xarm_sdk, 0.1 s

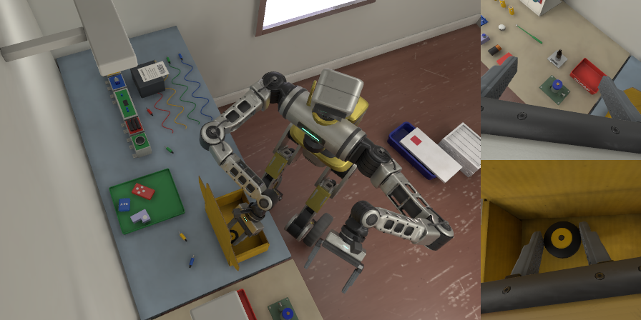R 504 1 55, 62 -16 -77, -25 -97 1, 49. L 492 330 343, 80 12 -59, 15 -99 0, 110. Base. Camera 924 290 1575, -39 -27 -88, -66 75 6
right.set_servo_cartesian([504.3, 0.7, 54.9, 179.5, -40.0, -14.1])
right.set_gripper_position(376)
left.set_servo_cartesian([491.5, 330.4, 343.0, -179.9, -54.0, 8.3])
left.set_gripper_position(850)
base.move(0.0, 0.0, 0.0)

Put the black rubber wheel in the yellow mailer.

right.set_servo_cartesian([512.1, -1.8, 33.9, 179.7, -40.0, -14.1])
right.set_gripper_position(354)
left.set_servo_cartesian([491.5, 330.4, 343.0, -179.8, -54.0, 8.3])
base.move(-0.2, 0.0, 0.0)
